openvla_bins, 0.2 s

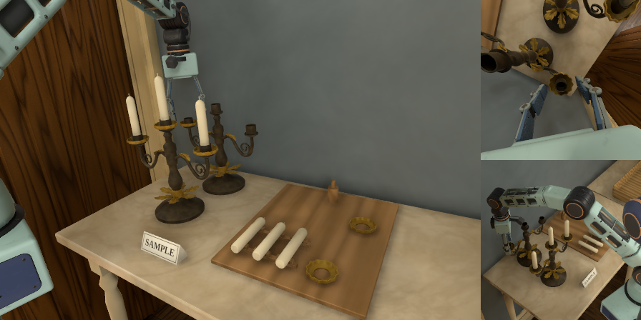R -159 -133 967, 8 93 37, -98 14 -13, 71. Camera 428, -8 -93 -37

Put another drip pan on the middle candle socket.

128 125 124 128 128 128 132
